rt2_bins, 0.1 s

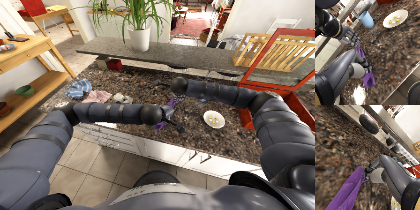R 549 -160 57, 0 0 -100, 90 -43 0, 0, tips 14 42 125, 22 51 126, 2 47 126, -13 47 122, -28 49 109. L 393 -82 58, 1 0 -100, -79 61 -1, 0, tips 14 -46 123, 21 -51 126, 5 -47 125, -13 -47 122, -27 -49 109. Base. Head -6 52. Camera 125 -7 545, 62 -6 -78, -10 -100 0

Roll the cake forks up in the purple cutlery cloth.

0 128 126 126 128 128 128 255 128 128 128 128 128 128 128 128 128 128 128 128 128 128 128 127 126 126 126 128 126 255 128 128 128 128 128 128 128 128 128 128 128 128 128 128 128 128 128 128 128 128
